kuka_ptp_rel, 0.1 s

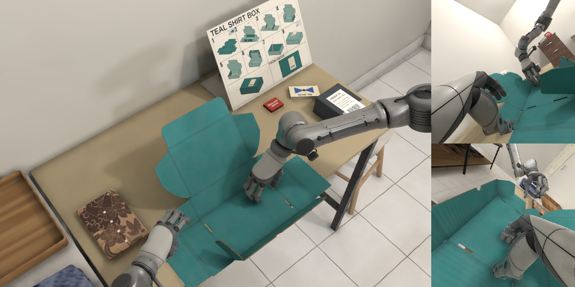R joints 61 41 -75 91 91 -48 -36, 626 -77 21, 0 -7 -100, 2 100 -7, 56, tips 13 15 134, 25 87 136, 6 87 135, -11 87 131. L joints 31 54 -56 75 -8 40 61, 653 227 74, 29 -62 -73, -35 64 -68, 55, tips 13 -15 134, 25 -87 135, 6 -87 135, -12 -87 131. Torso joints 760. Base. Camera 151 529 1148, 49 -41 -77, -64 -77 1

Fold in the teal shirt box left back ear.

R: GRIP(55.8)
L: PTP_REL {A1 1.44, A2 -1.40, A3 -0.35, A4 -3.38, A5 -0.73, A6 3.27, A7 -3.00}
